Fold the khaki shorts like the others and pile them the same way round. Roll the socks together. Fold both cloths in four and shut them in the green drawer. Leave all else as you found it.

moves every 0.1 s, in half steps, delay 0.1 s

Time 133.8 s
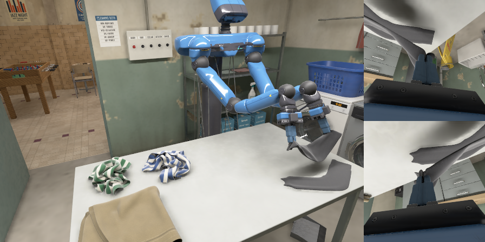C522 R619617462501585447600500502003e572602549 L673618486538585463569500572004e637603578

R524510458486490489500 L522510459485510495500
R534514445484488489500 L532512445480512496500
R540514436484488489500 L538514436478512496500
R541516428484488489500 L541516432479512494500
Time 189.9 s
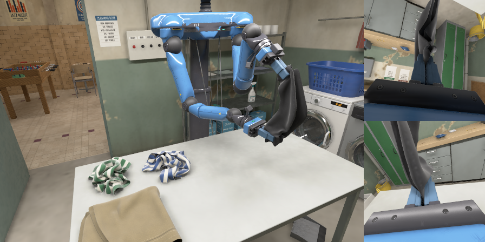C522 R594605450558514419418510443008e507601557 L596540448545564438581499558007e577568531

hold
hold
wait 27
L495494505498500500500
L492490511496500499500
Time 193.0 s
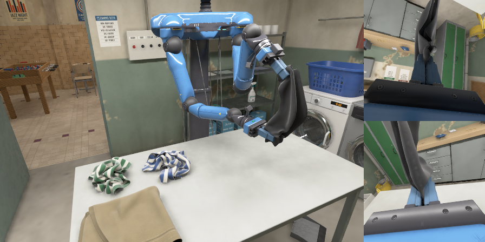C522 R594605450558514419418510443008e507601557 L596540448545564438581499558007e577568531

L489488516496500497500
L487486518496500497500
L487484518496500497500
L489484518496500497500
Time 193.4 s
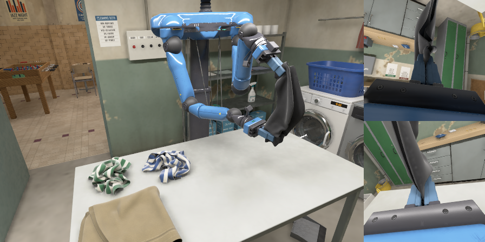C522 R594605450558514419418510443008e507601557 L593537452546562436581500558007e575569532

L489486514496500497500
L492490511496498497500
hold
L500498502
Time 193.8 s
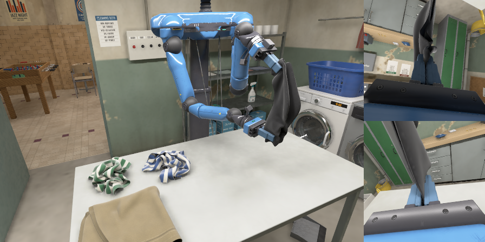C522 R594605450558514419418510443008e507601557 L591535455547559434581500558007e572569533

hold
hold
hold
hold
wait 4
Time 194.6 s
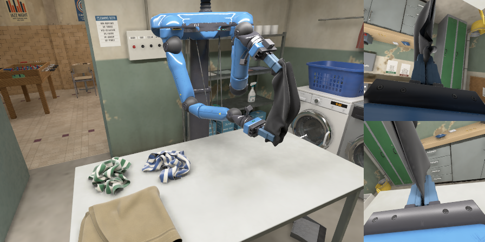C522 R594605450558514419418510443008e507601557 L591535455547559435581500559007e572569533

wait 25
R500500500510502488500 L496498501
R500500500519504473500 L493500503
R500498500527506462500 L491500505502500500500
R500500500535508453500 L491500506
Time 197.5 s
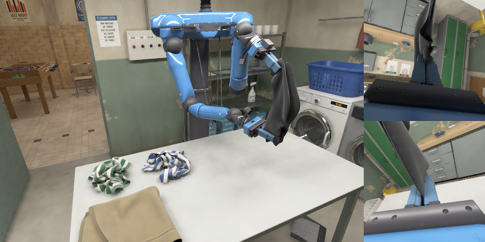C522 R594605450558514420420527447008e507601557 L590535455547559435581500559007e572569533

R500498500538510448500 L489500506502500500500
R500500502540510444500 L489502506502500502500
R500500502541510442500 L489502506502500502500
R500500500541510442500 L489502506
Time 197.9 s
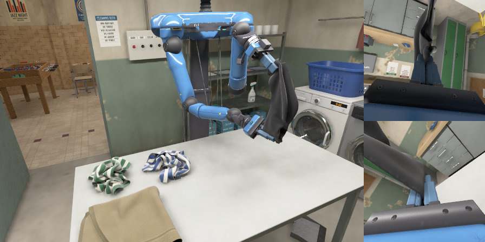C522 R594605450558514420437571467008e507601557 L588535456546561436581500558007e570569533

R500498500543510443500 L489504504504500501500
R500498500543510441500 L492506501504500503500
R500500500541510442500 L492506499502500502500
R500500500541510442500 L494508499
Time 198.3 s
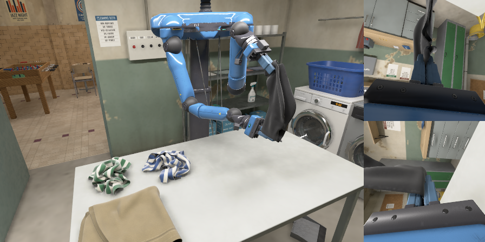C522 R594605450558514420475597498008e507601557 L586537457546563437581500558007e569569533

R500500502543510443500 L496508499502500502500
R500500502543510443500 L498510502
R500500500543510443500 L500510502502500500500
R500498500541510442500 L498512502504500501500
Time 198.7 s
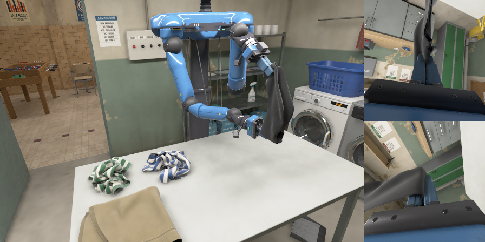C522 R594605450558514420519593530008e507601557 L585539457545564438581500558007e569569533

R500498500541510442500 L498512502
R500500502543510443500 L500512502502500502500
R500500502543510441500 L499512504502500502500
R500500500541510442500 L499512504
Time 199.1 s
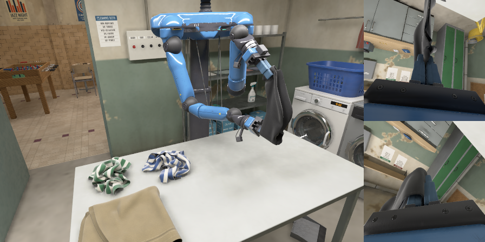C522 R594605450558514420558562553008e507601557 L585542457544566439581500558007e570570534

R500500500540510444500 L498512502502500502500
R500498500538508448500 L498510502
R500500500522504467500
R500500500
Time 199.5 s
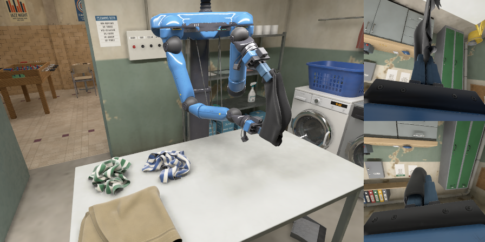C522 R594605450558514420578518560008e507601557 L584545457543567440581500558007e570572535

hold
hold
hold
hold
hold
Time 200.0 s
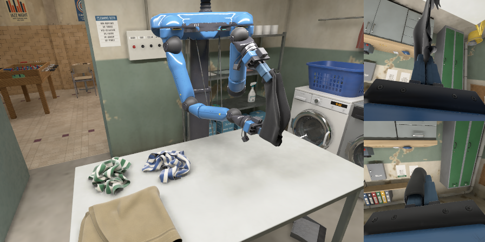C522 R594605450558513420579516560008e507601557 L584544457543567440581500558007e570572535

hold
hold
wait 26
R500500502513504482500 L498504500
R500500502527508464500 L496508499
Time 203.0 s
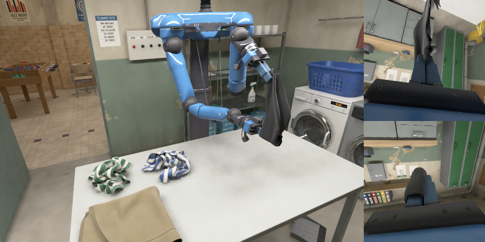C522 R594605450558513420579516560008e507601557 L584544457543567440581500558007e570572535

R500500500535508453500 L498510500502500500500
R500498500540508446500 L500510502
R500498500541510442500 L500512502
R500500500541510442500 L498512502
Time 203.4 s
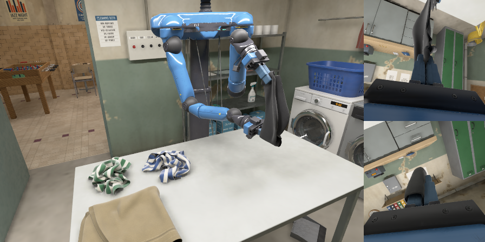C522 R594605450558514420580474554008e507601557 L584547457543568440581500558007e570573536

R500500502543510443500 L498512502502500500500
R500500502543510441500 L500512502
R500500500541510440500 L500512500
R500500500541510442500 L500512500500500502500
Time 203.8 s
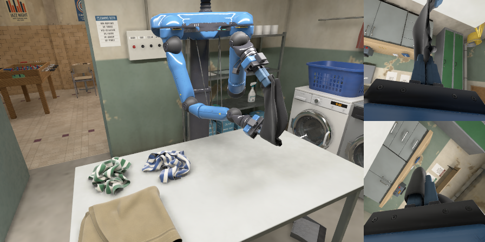C522 R594605450558514420561427531008e507601557 L584550457543568441581499558007e570575537

R500500500543510443500 L500512500
R500500500543510441500 L502512498502500500500
R500498500541510442500 L502512498
R500500500541510442500 L502512498
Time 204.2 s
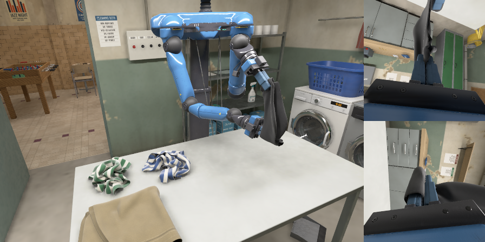C522 R594605450558514420523403499008e507601557 L584553457542569441582499558007e571576538

R500500502543510441500 L502512498500498502500
R500500502543510443500 L502512498
R500500500541510442500 L502512498502500500500
R500498500541510442500 L502512498
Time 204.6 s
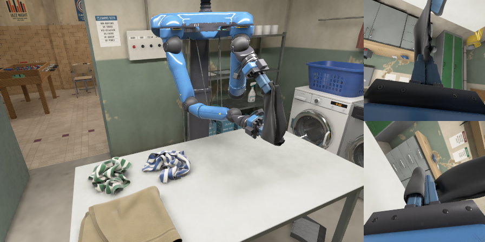C522 R594605450558514420478408468008e507601557 L584556456542570442581500559007e572577539

R500500500543510443500 L503512496
R500500500540510446500 L500512498
R500500500524506466500 L500506500
R500500502
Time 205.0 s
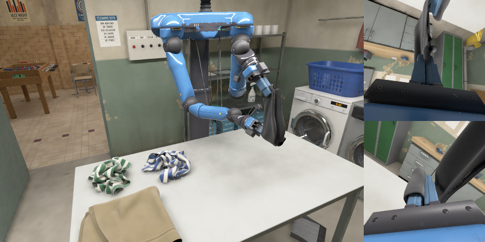C522 R594605450558514420441439447008e507601557 L585559456542570443581499558007e573578540

hold
hold
hold
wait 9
R500500500508500487500 L508504503497496506500
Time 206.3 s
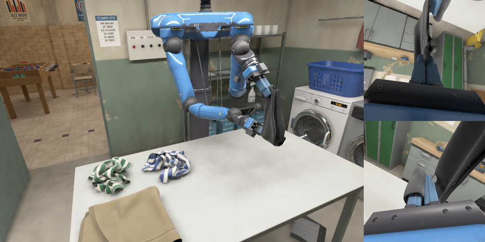C522 R594605450558514420438444445008e507601557 L585559456542570443581499558007e573579540

R500500500517498475500 L515508505494492511500
R500500500519496471500 L517508507492490511500
R500500500521498473500 L515508509492492511500
R498500500521498473500 L515508509492492511500
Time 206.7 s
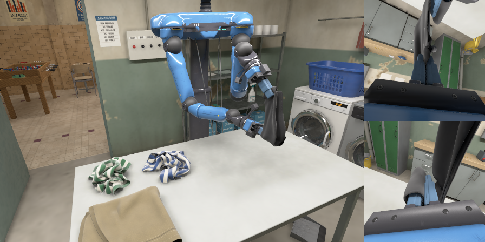C522 R594605450561513422431462439008e506601557 L588561457540571442578508563007e575580541

R498498502519498471500 L515508509490492510500
R500500502519498471500 L513510508490492508500
R500500500521498473500 L510510510490492508500
R500500500521498473500 L510510510488492508500
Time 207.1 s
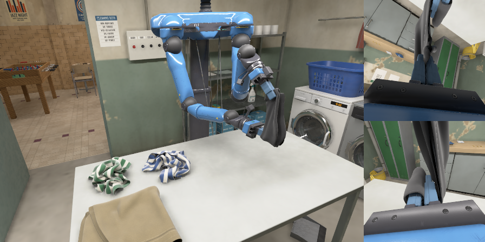C522 R594605450565512425426488434008e506601556 L591564459538570439573518566007e577584544

R500500500519498473500 L512510510488494508500
R500500500519498473500 L510512510488494508500
R500500500521500473500 L510512510488494508500
R500500502521500473500 L508510510488496508500
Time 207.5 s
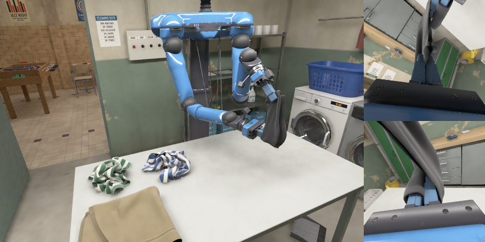C522 R594605450568509428427513433008e505601556 L593567461536567435568529568007e580588549

R500500502521498473500 L508512510488496508500
R498500500521498473500 L510512510488496508500
R498500500521498473500 L508512510488496508500
R500500500523498474500 L506512509488496508500
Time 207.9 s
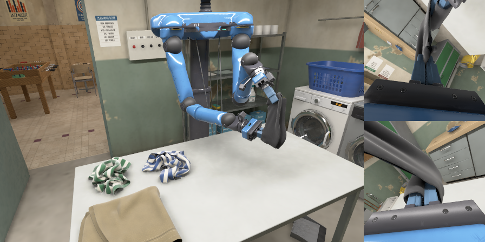C522 R594605450571507430433538436008e505601555 L595570463534564431564539567007e582592555

R500498500523498474500 L506512509488496508500
R500498502523498474500 L504512511488496508500
R500500502523498474500 L504514511488496508500
R500500500523500474500 L505514509488496508500
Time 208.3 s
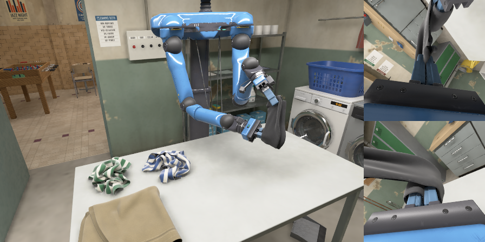C522 R594605450573504432444561444008e504601555 L596573465532559426559549565007e583596561

R500500500523500476500 L503512509488498508500
R500500500523498476500 L502512511489498506500
R500500500521498475500 L503512509489498506500
R498498500513500484500 L501506506
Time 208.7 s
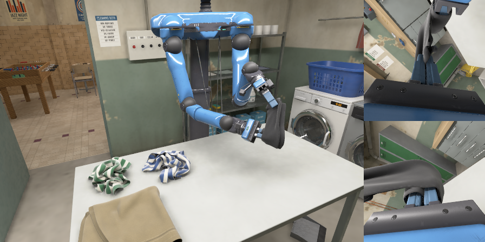C522 R594605450574502433458579456008e504601555 L597576466530555422555557561007e585600568

hold
L500498500498500500500
hold
hold
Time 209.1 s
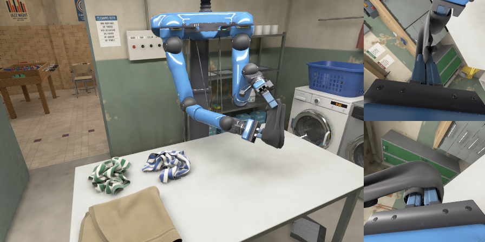C522 R594605450574501433461583459008e504601554 L597577467529554421554559560007e585601570

hold
R500500502
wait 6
R500500500510498488500 L502506502493500503500
R500500500520498477500 L503512505489500506500
R500498500521498473500 L505514505489498506500
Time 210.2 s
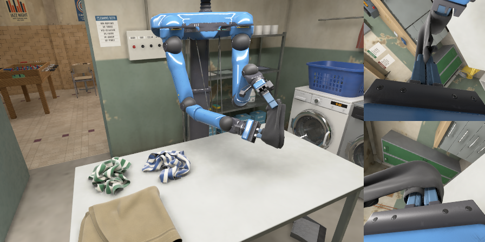C522 R594605450574500433465585461008e504601554 L597578467529552420554561559007e586602572

R500498500521498473500 L505514505487500506500
R498500500523500476500 L506514503487500506500
R498500502523500476500 L506514503486500508500
R500500502521498475500 L504514503486502508500
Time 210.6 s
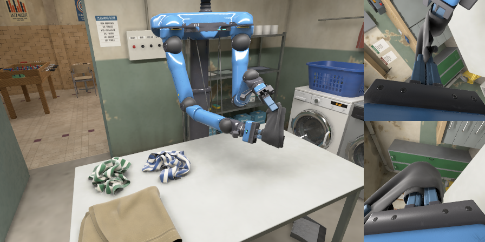C522 R594605450575497434483596476008e504601554 L598581467526546415550568553007e587604579

R500500500521498475500 L504512503487502506500
R498498500523500474500 L506514501487502506500
R498500500523500474500 L506514501487504506500
R500500500523498474500 L504512501487504506500
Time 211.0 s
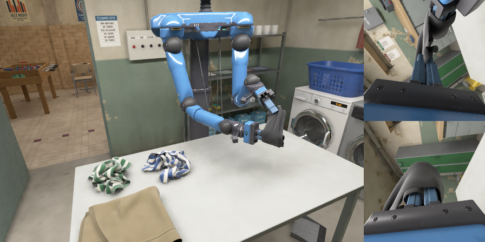C522 R594605450574494433502600492008e504601554 L599585467523539411547576545007e588606586

R500498500523498474500 L506512499487504506500
R498500500523500474500 L506512499488504508500
R498500500523500474500 L504512501488504508500
R498500500523498474500 L504512501487506506500
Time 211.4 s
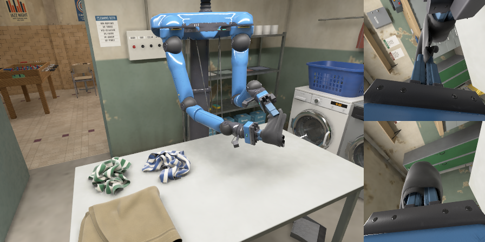C522 R595605450573490433521597509008e505601554 L600588467517532407544582536007e589607592

R498500500523498474500 L504512501487506506500
R498500500523500474500 L504512499488506508500
R498500500523500474500 L504512499488506508500
R498500500523500472500 L502512498489506506500
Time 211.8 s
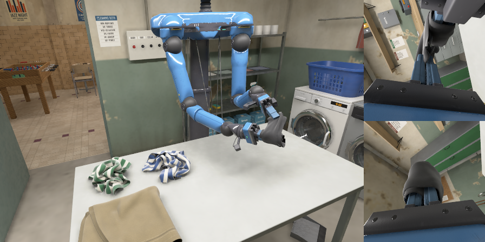C522 R595605450572488431539588525008e505601554 L600590466511524404541587526007e589608596

R498500500523500472500 L503510496489506506500
R498500500523498474500 L505510497488506508500
R498500500523498476500 L504508499488506508500
R496500499515500484500 L504504501
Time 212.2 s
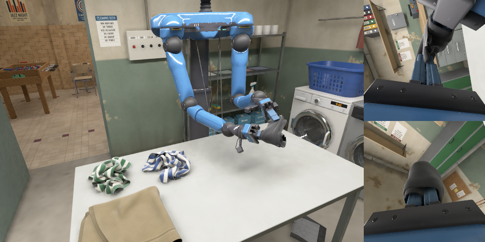C522 R595605450569485429556573540008e506600554 L601593465505516401537592517007e589608599

L504500501498500502500
hold
R498500498
hold
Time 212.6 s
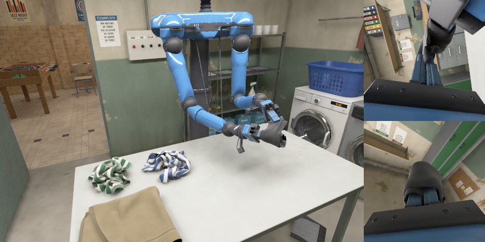C522 R595605450568486429560567544008e506601555 L601594465502514401535593514007e589608599

hold
hold
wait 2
R496500499 L500504500495500503500
L500510498493500507506
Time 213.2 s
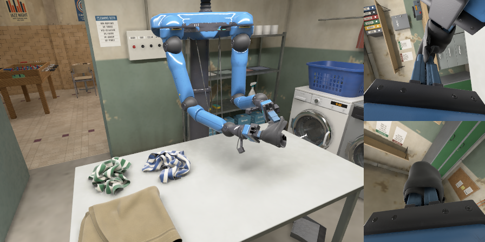C522 R595605450568486429560567544008e506600554 L601594465502514401535593513007e589608599

L502510500493500507500
L504508503495500505518
L506506503495500505500
L505502505495500503521
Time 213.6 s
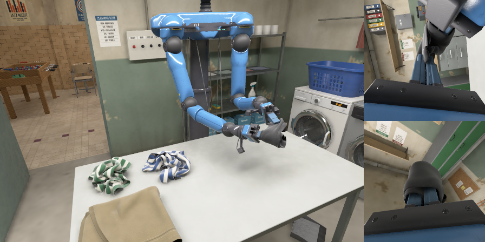C522 R594605450568486429560566544008e506601554 L601596465501509400530595509009e589608600

L502498521502502498500
L501490539509502494504
L499482553512502490500
L498476555512502488504
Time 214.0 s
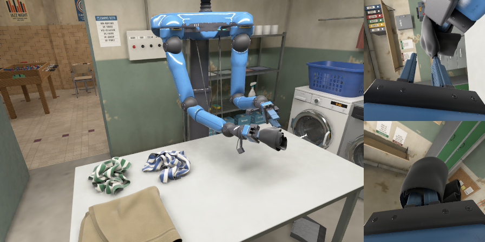C522 R594605450568486428560566544008e506601554 L602595469500511401531595510034e589608604

L498476534517504487500
L496478509523504486505
L495476491527506485500
L495476485529508485505
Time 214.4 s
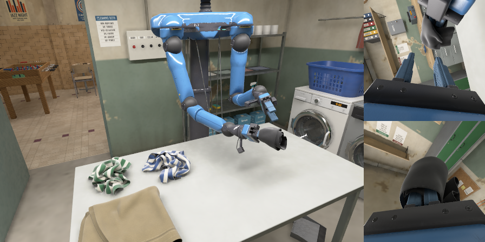C522 R594605450568485429560566544008e506601554 L601590477499523403541589521043e589608606

L495476483529508485500
L493474481529506485504
L492476478529506485500
L492478476529508485505
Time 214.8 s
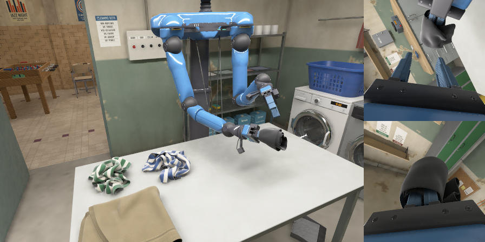C522 R594605450568485428560566544008e506601554 L600585473498544410552577537052e591607589

L492482474529508485500
L492488474529506485505
L492494474529506485500
L494498477529506487504
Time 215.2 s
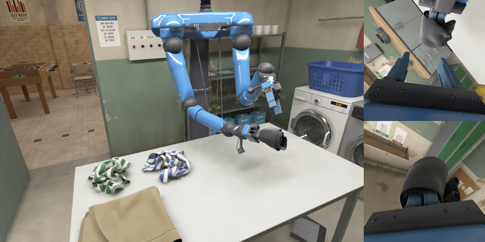C522 R594605450568485428560566544008e506601555 L598581468500563422563560549062e592601569

L494504475530504491500
L495508471532502493505
L495510469534502494500
L494512466534502494504
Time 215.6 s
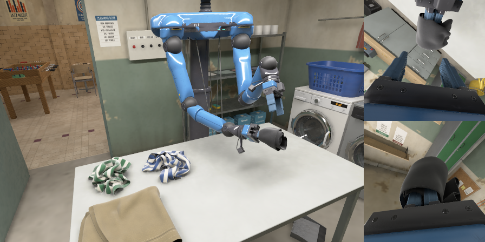C522 R594605450568485428560566544008e506601555 L597582462504579439569542559071e592592554

L494514464532500493500
L496512467532500493505
L497510471532502493500
L496510475532502493505
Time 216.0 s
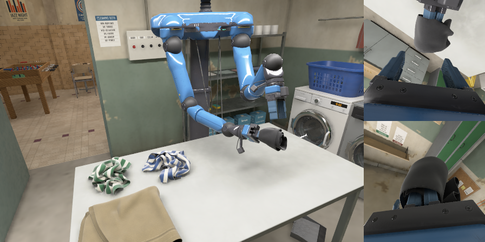C522 R594605450568485428560566544008e506601554 L596585454508592461571522567080e590580540

L498508479532502493500
L499506484528502493500
L499504492517500495500
hold
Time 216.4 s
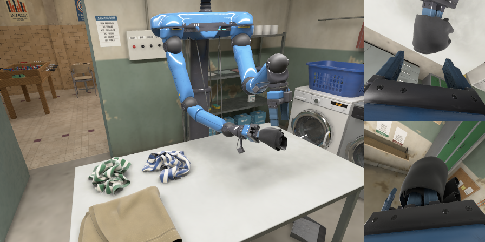C522 R594605450568485428560566544008e506601554 L596587449512598484573502569085e589566529

L500498502
hold
hold
hold
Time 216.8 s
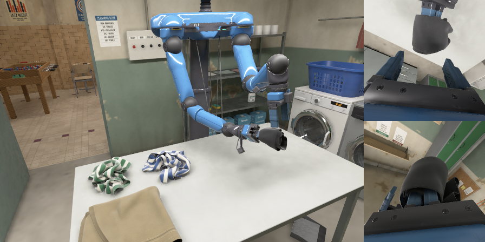C522 R594605450568485429560566544008e506601554 L596587449513598487572500569085e588565528

L494512509500502500505
L491524519498502500510
L492530521
L495532517498498498500
